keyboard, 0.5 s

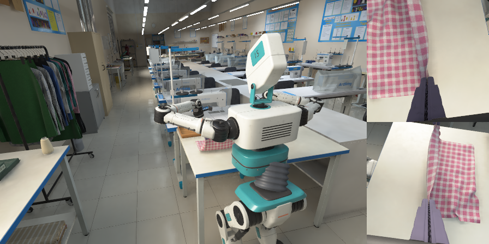R 429 582 1308, -51 85 -13, -20 3 98, 2. L 131 620 1241, 27 96 3, 20 -3 -98, 2. Base. Camera 743, -2 37 93, 100 5 0

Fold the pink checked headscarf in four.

R> a11 f17 w50 e3 l2 x2 L> a9 f12 w41 x2
